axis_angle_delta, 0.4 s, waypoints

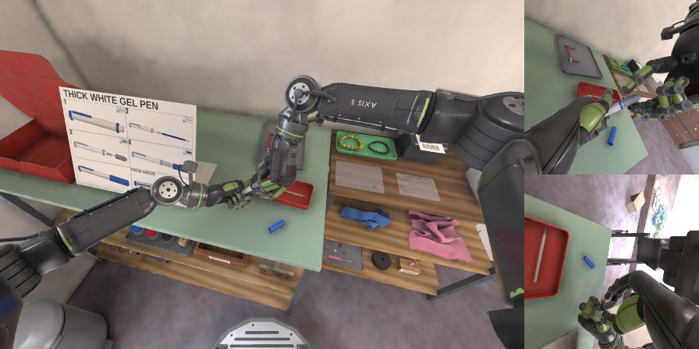R 434 7 157, 11 68 -72, -82 -35 -46, 19, tips 15 30 124, 24 64 126, 7 64 125, -10 40 66, -21 39 59. L 407 14 82, -46 -81 -35, -89 41 21, 0, tips 54 -100 78, 23 -46 56, 5 -44 52, -13 -42 47, -29 -42 44. Base. Head 0 49. Camera 101 2 571, 66 0 -76, 0 -100 0

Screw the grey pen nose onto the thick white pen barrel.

right position: 0.0 0.1 -0.1; rotation: -0.33 -0.85 0.41 0.6; gripper: 1.5; thumb: 0.0 0.2 0.1; index: 0.0 -0.5 0.0; middle: 0.0 -0.3 0.1; ring: 0.0 0.0 0.0; little: 0.0 0.0 -0.1
left position: 0.0 -0.1 0.0; rotation: 0.99 -0.14 -0.01 0.1; index: 0.0 -0.1 0.0; middle: 0.0 -0.2 0.0; ring: 0.0 -0.1 -0.1; little: 0.0 -0.1 -0.1
base: 0.0 0.0 0.0
head: 0.0 -0.1
